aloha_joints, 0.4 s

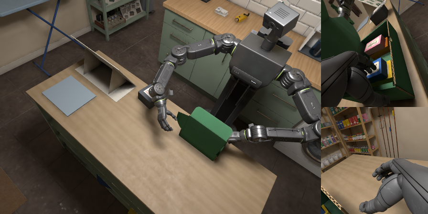R joints 74 40 -81 59 141 -46 -8, 655 -151 998, -21 80 -57, 96 27 2, 59, tips 13 3 105, 18 75 106, 3 75 105, -11 75 102, -23 77 91. L joints 76 56 -95 111 84 -33 -14, 485 113 911, 10 -11 -99, -40 91 -14, 59, tips 13 -4 104, 17 -75 105, 3 -75 105, -10 -76 102, -23 -76 91. Torso joints 731. Base. Camera 1200 66 1918, -51 -30 -81, -63 77 12
[1.333, 0.975, -1.658, 1.944, 1.466, -0.577, -0.250, 0.73, 0.013, -0.004, 0.104, 0.017, -0.075, 0.105, 0.003, -0.075, 0.105, -0.010, -0.076, 0.102, -0.023, -0.076, 0.091, 1.299, 0.705, -1.411, 1.031, 2.460, -0.810, -0.135, 0.73, 0.013, 0.003, 0.105, 0.018, 0.075, 0.106, 0.003, 0.075, 0.105, -0.011, 0.075, 0.102, -0.023, 0.077, 0.091, 0.731, 0.000, 0.000, 0.000]

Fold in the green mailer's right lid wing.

[1.301, 0.952, -1.667, 1.912, 1.443, -0.551, -0.254, 0.73, 0.013, -0.004, 0.104, 0.018, -0.075, 0.105, 0.004, -0.076, 0.105, -0.011, -0.076, 0.102, -0.023, -0.076, 0.091, 1.265, 0.684, -1.396, 1.003, 2.461, -0.803, -0.164, 0.73, 0.013, 0.003, 0.105, 0.017, 0.074, 0.106, 0.004, 0.074, 0.105, -0.011, 0.076, 0.102, -0.023, 0.077, 0.091, 0.731, 0.000, 0.000, 0.000]
